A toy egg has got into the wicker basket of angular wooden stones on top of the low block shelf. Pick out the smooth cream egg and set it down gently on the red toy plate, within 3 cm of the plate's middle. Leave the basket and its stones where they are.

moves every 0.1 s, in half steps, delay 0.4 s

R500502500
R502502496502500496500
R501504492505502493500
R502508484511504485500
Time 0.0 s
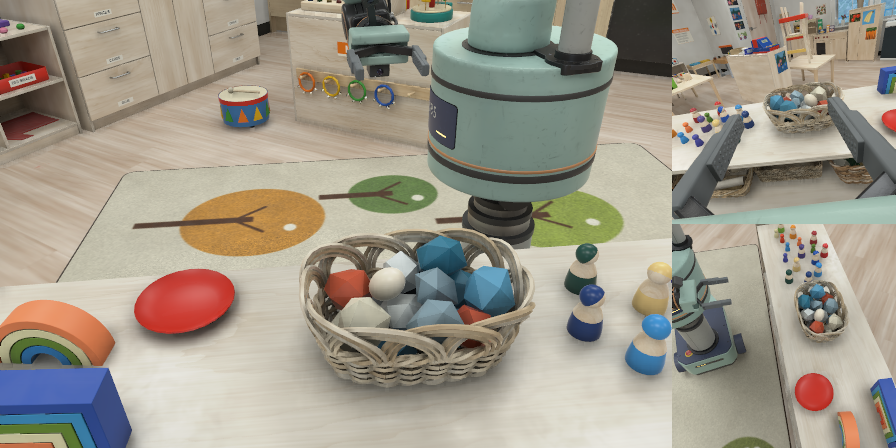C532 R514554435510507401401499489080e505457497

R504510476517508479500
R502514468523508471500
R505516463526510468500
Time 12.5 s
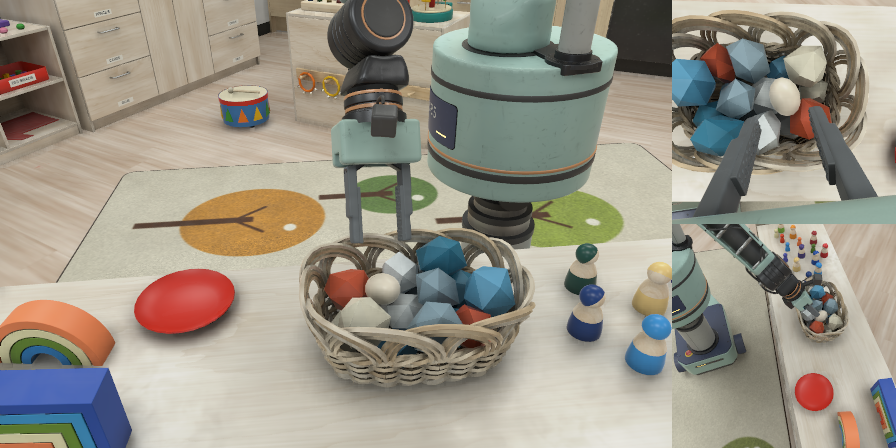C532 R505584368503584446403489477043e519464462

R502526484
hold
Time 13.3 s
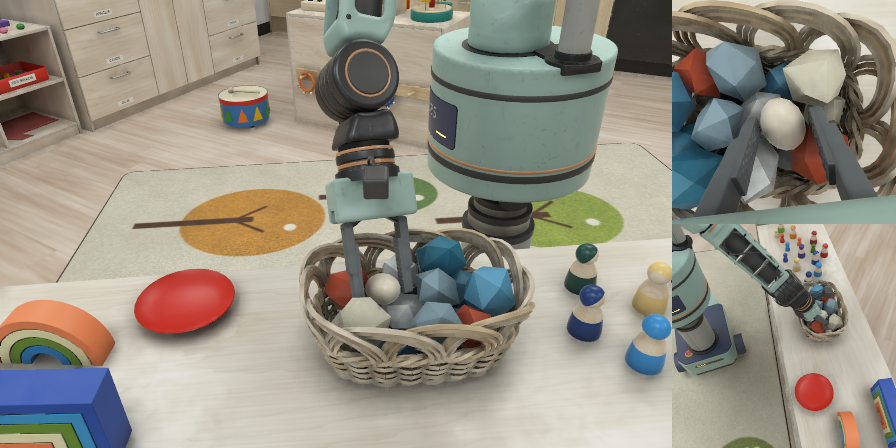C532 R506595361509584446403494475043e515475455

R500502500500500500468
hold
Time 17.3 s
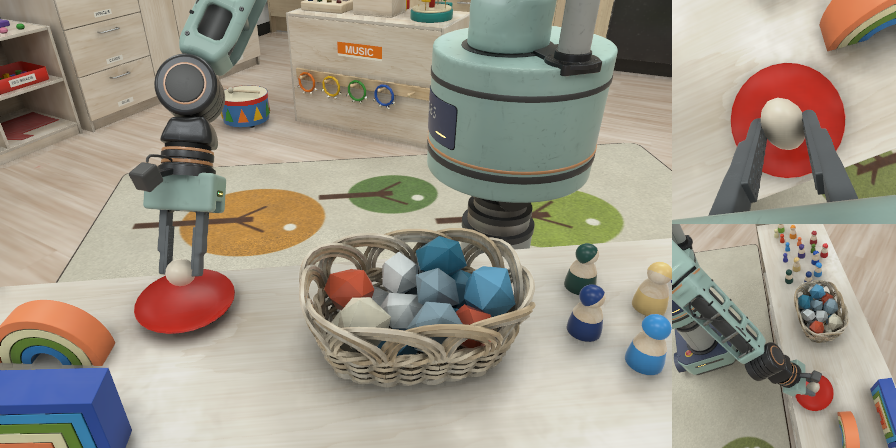C532 R444601380491583445401500516030e497490465

hold
hold
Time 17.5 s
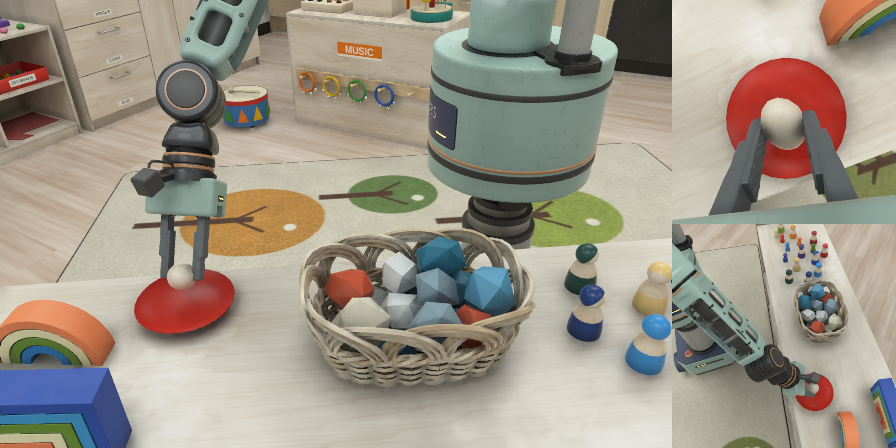C532 R444603380491583445401500516030e497491466

hold
hold
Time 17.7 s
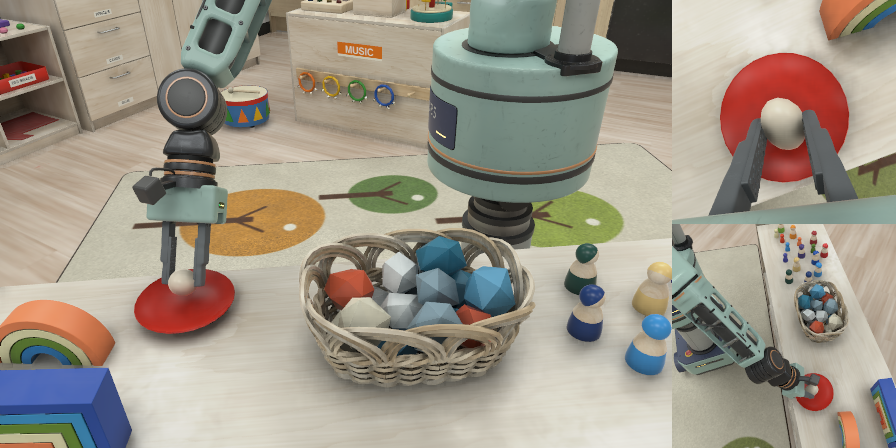C532 R444606380491583445401500516030e496493466

hold
R499502502500500500513
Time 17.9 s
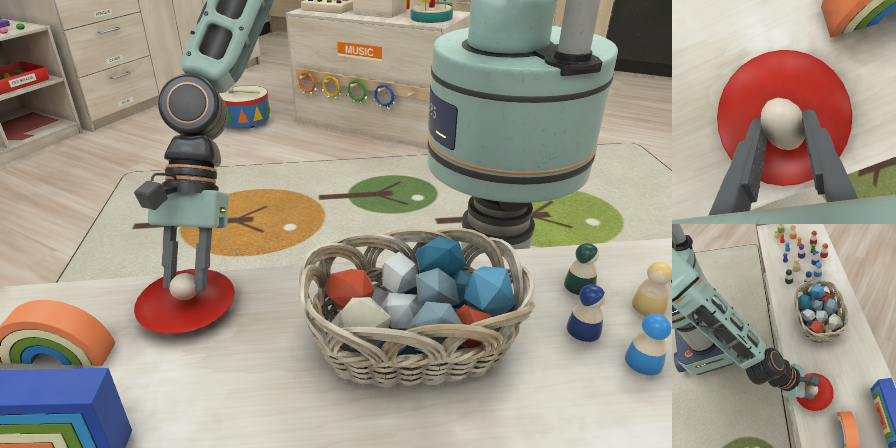C532 R444607380491583445401500516030e496494465

hold
hold
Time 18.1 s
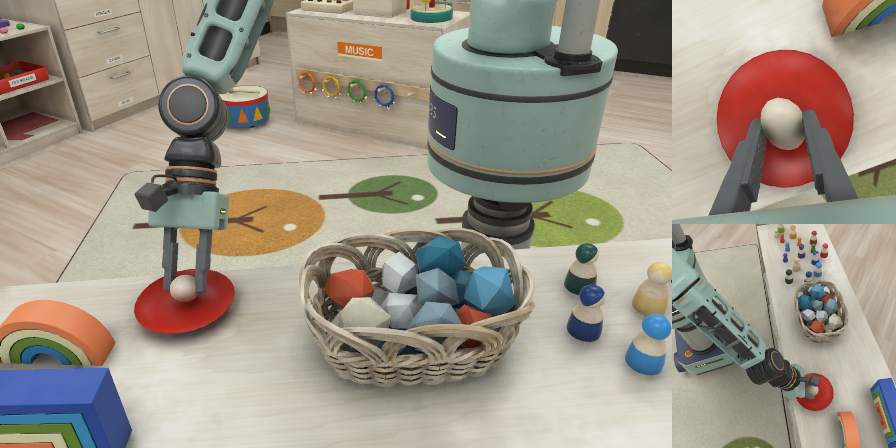C532 R444607380491583445401500516030e496495465

hold
hold
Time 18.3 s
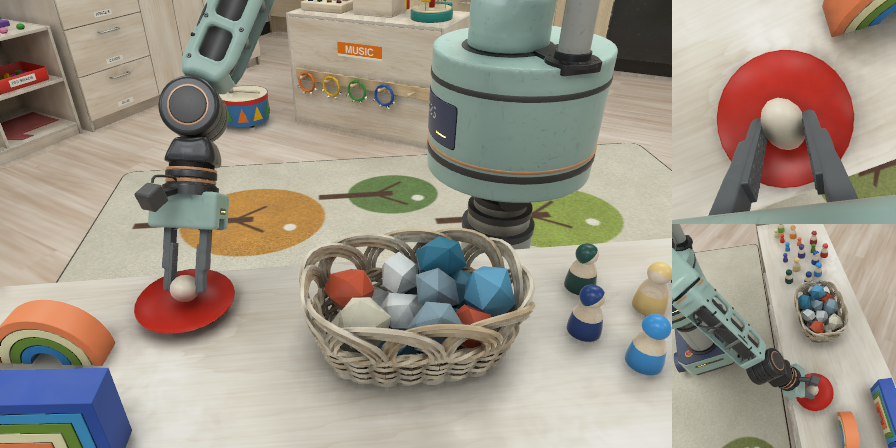C532 R444607380491583445401500516030e496495465

hold
R501500503
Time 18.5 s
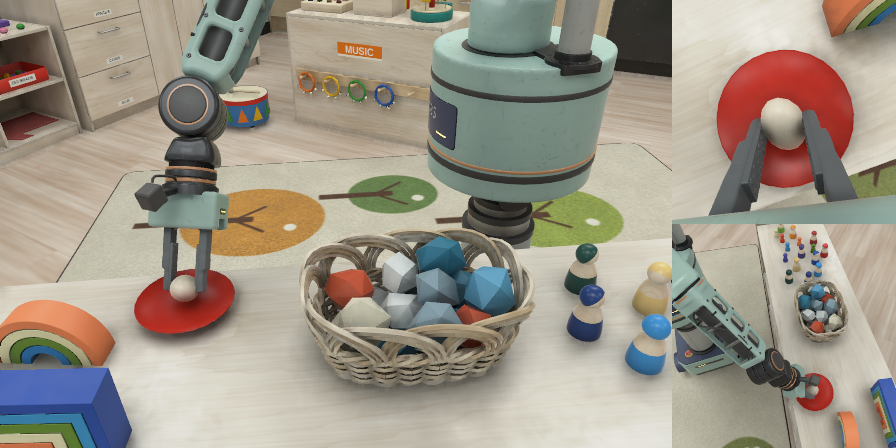C532 R444607380491583445401500516030e495495465

R504488506
R502478512500500500511
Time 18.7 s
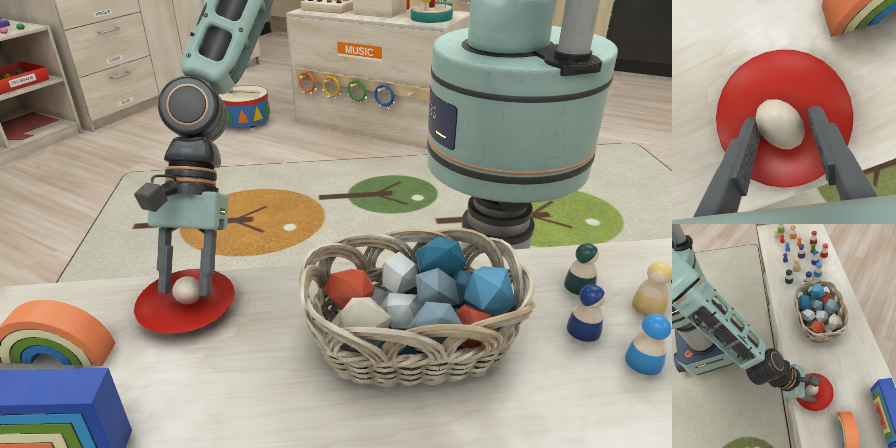C532 R444607380491583445401500516043e495495465

R502458522
R502444531500500500522
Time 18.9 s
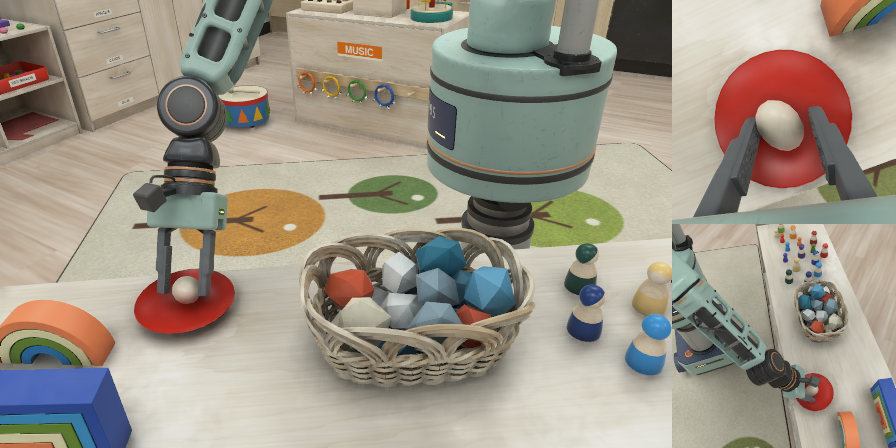C532 R444608380491583445401500516043e495495465

R504426536
R505414539
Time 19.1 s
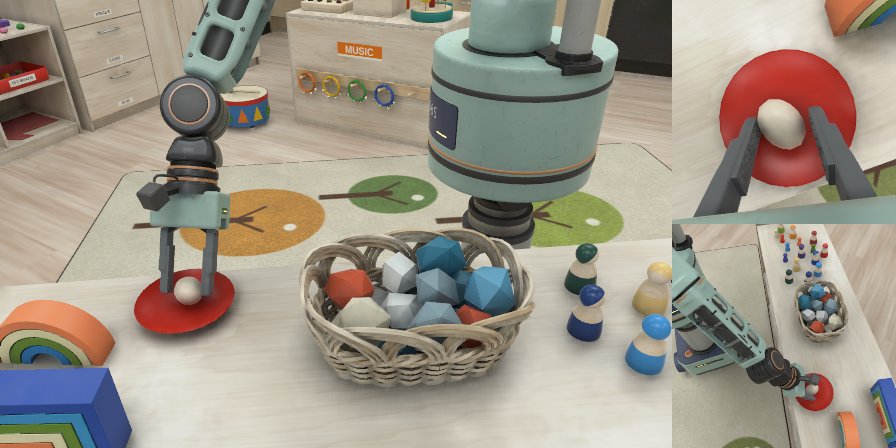C532 R445607380491583445401500516043e496494465

R507404540
R507402540
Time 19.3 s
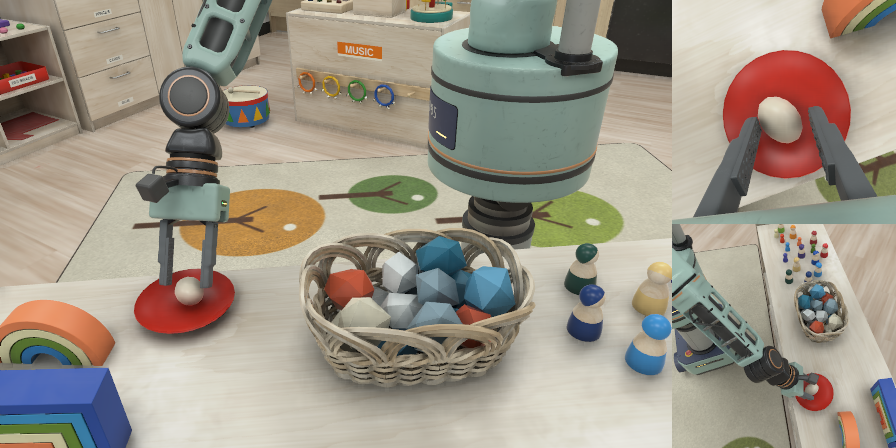C532 R445604381491583445401500516043e496491467

R509410536
R509424530
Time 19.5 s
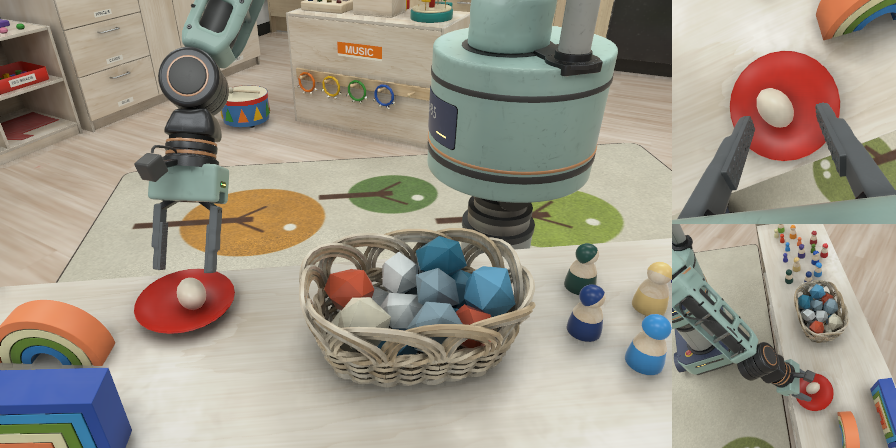C532 R445598385491583445401500516065e497486470

R506444522e524452525
R504460517
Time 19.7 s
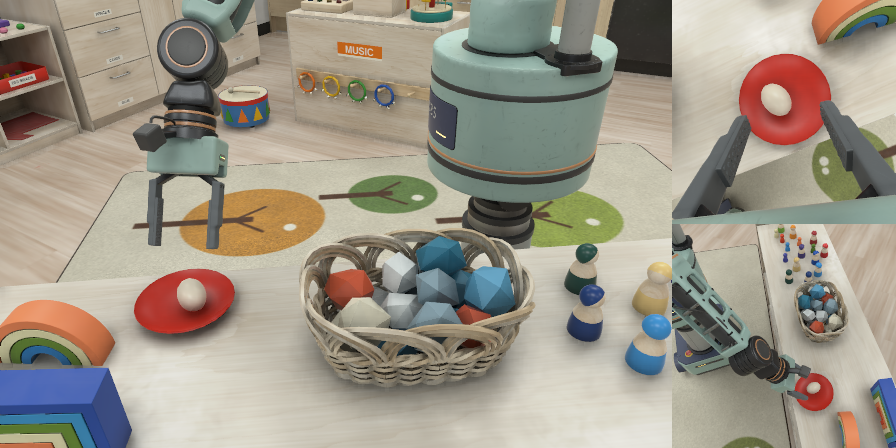C532 R445590388491583445401500516065e499479472

R501478509
hold
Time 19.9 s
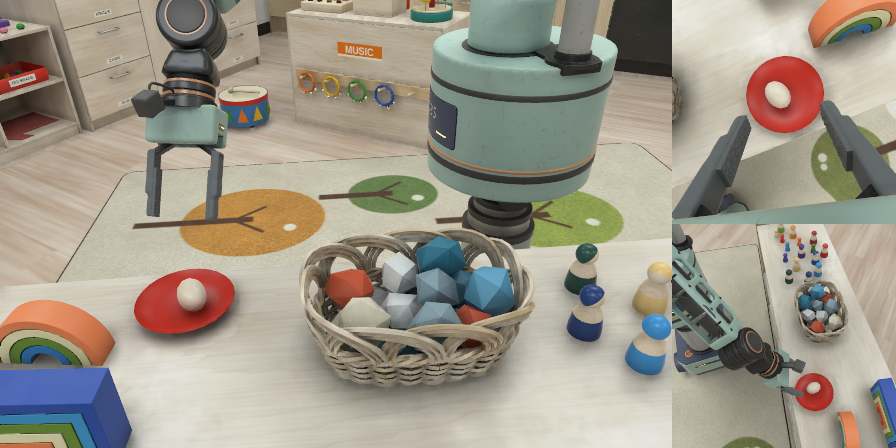C532 R446582391491583445401500516065e502472475

hold
hold
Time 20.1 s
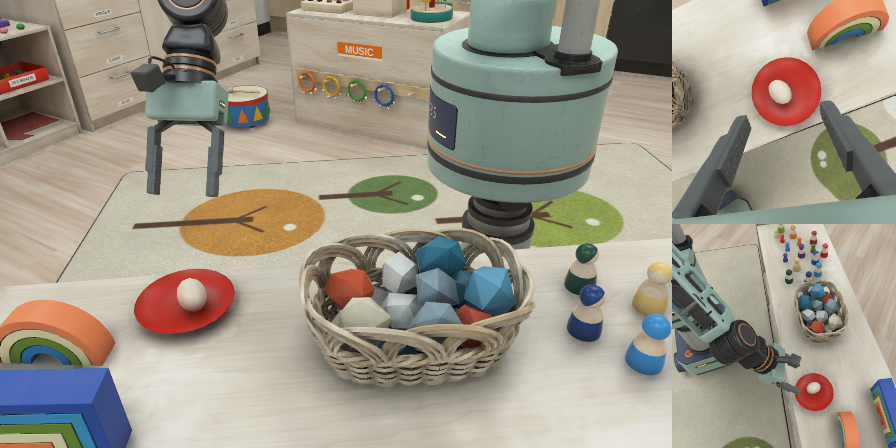C532 R447576393491583445401500516065e504467477

R503502499
hold
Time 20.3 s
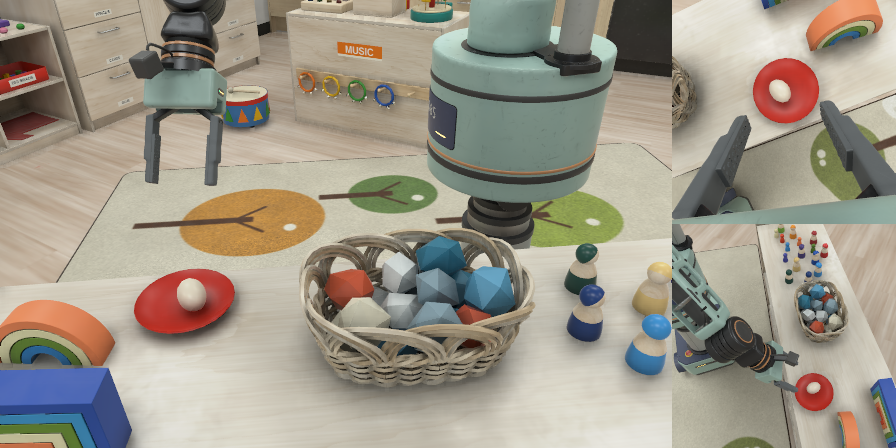C532 R446574394491583445401500516065e505466479

hold
hold
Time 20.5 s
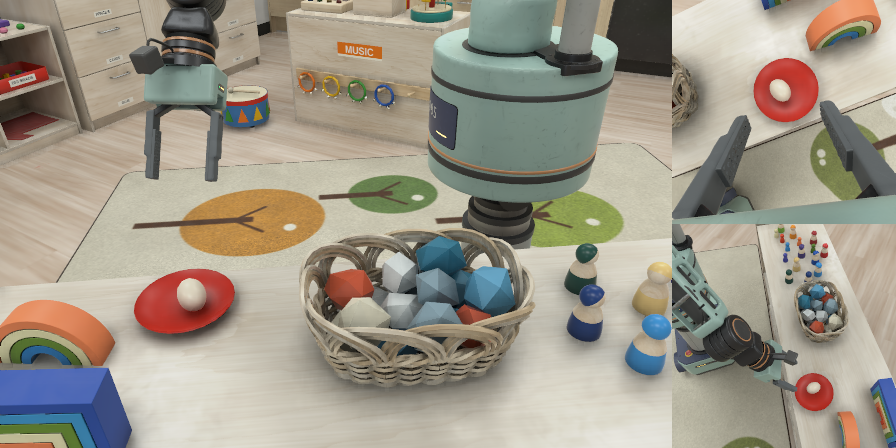C532 R447573395491583445401500516065e505465479

hold
R499502502
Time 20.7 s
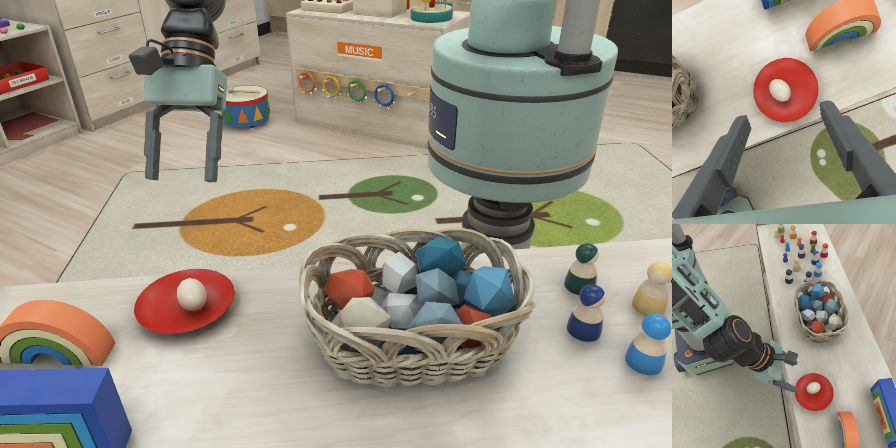C532 R447573395491583445401500516065e505466479

hold
hold
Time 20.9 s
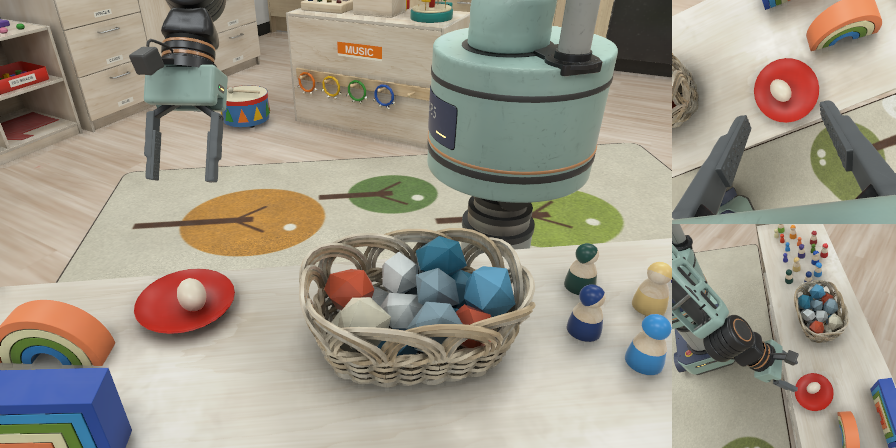C532 R447573394491583445401500516065e505465479

hold
hold
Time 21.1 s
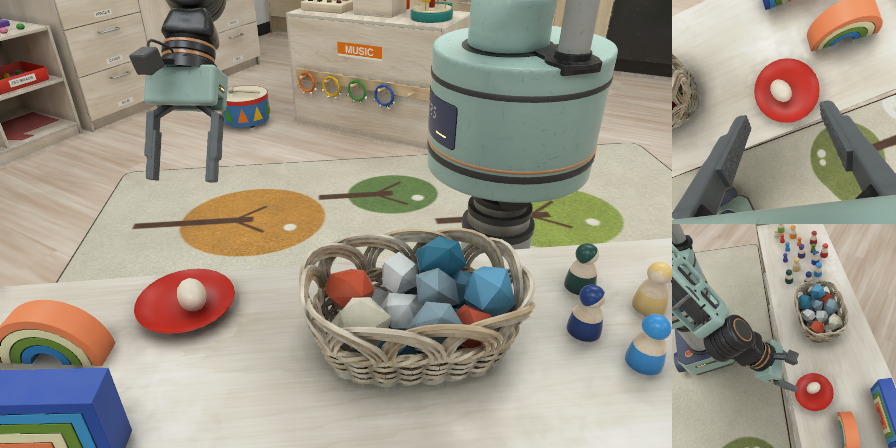C532 R447573394491583445401500516065e505465479

hold
hold
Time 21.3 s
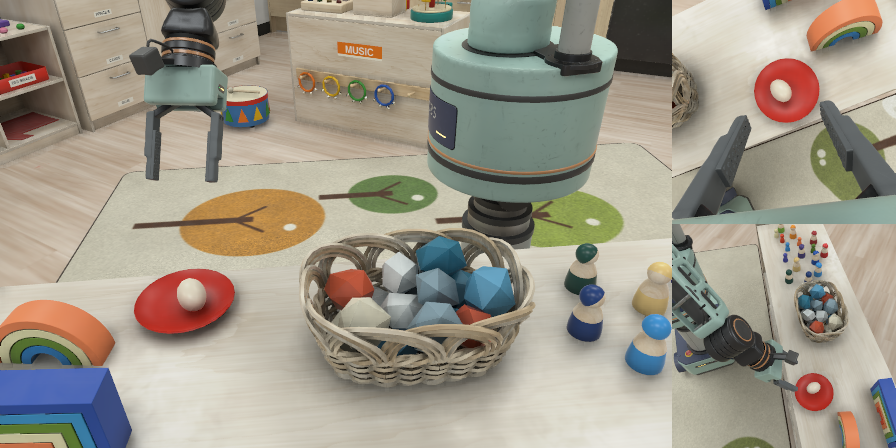C532 R447573394491583445401500516065e505465479

hold
hold
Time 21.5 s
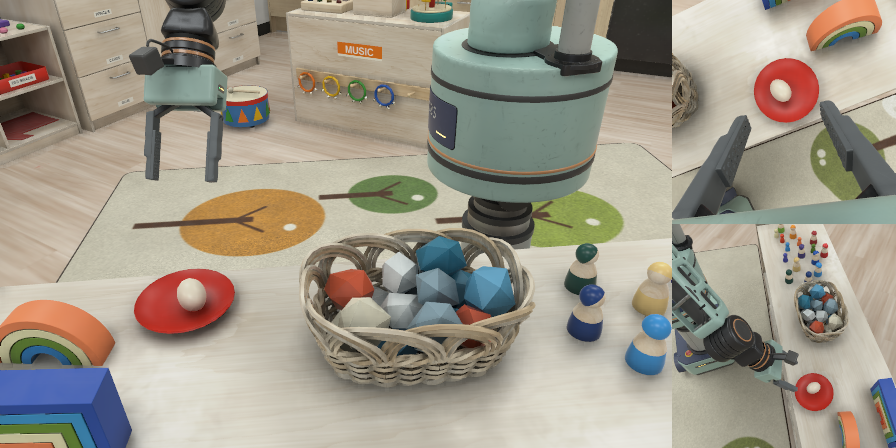C532 R447573394491583445401500516065e505465479

hold
hold
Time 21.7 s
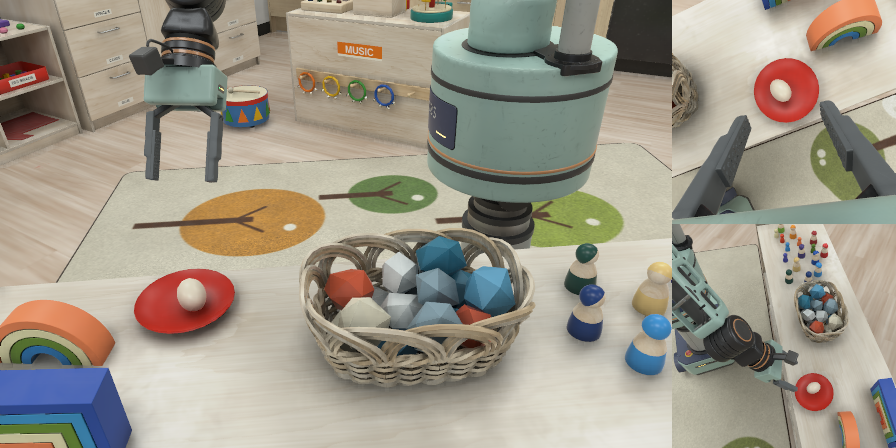C532 R447573395491583445401500516065e505465479

hold
hold
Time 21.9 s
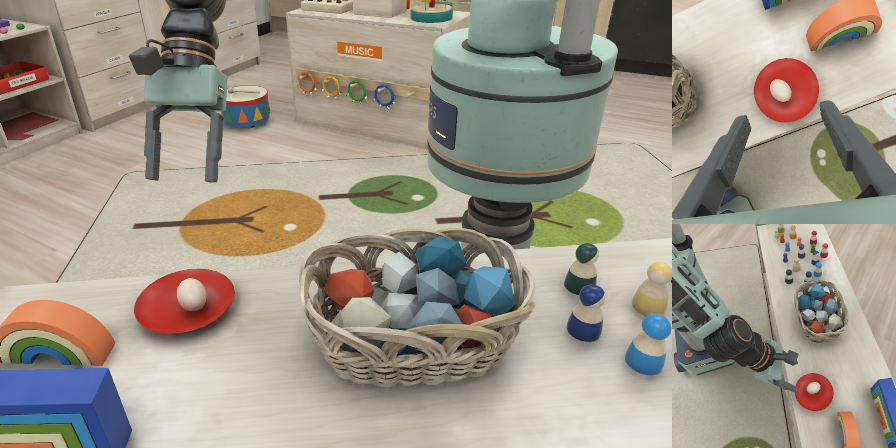C532 R447573395491583445401500516065e505465479

hold
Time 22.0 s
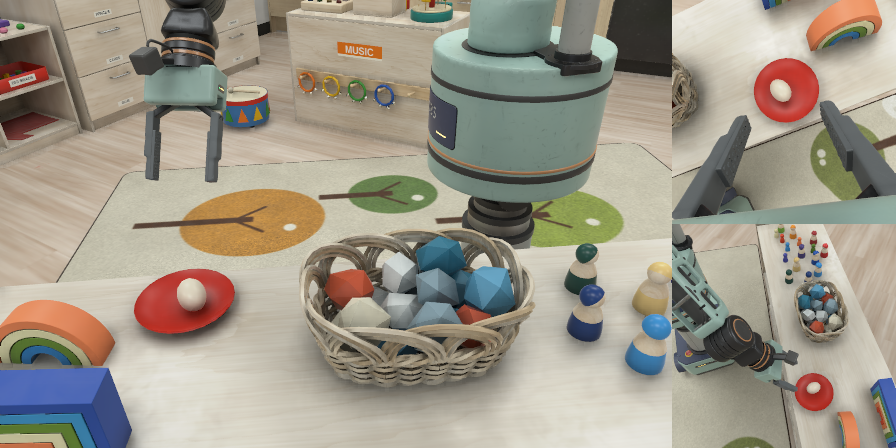C532 R447573395491583445401500516065e505465479

R502500501
hold
R499502502
R499502502
hold
R497502501
R500502500
R503502499
done
